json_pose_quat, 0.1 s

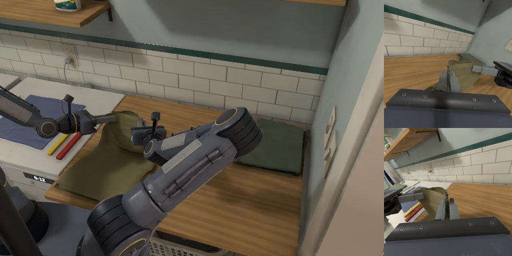R 517 -40 196, 75 61 -24, 58 -79 -19, 7. L 518 82 197, 74 -62 -24, -59 -78 20, 6. Base. Camera -288 -489 927, 73 24 -64, 30 -95 -1
{"right": {"position": [0.517, -0.040, 0.196], "rotation": [0.263, -0.765, -0.190, -0.556], "gripper": 0.007}, "left": {"position": [0.518, 0.082, 0.197], "rotation": [0.268, 0.764, -0.192, 0.555], "gripper": 0.006}, "base": [0.000, 0.000, 0.000]}

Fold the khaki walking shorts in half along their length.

{"right": {"position": [0.516, -0.040, 0.197], "rotation": [0.263, -0.765, -0.191, -0.556], "gripper": 0.005}, "left": {"position": [0.517, 0.082, 0.197], "gripper": 0.007}, "base": [-0.054, 0.001, 0.002]}
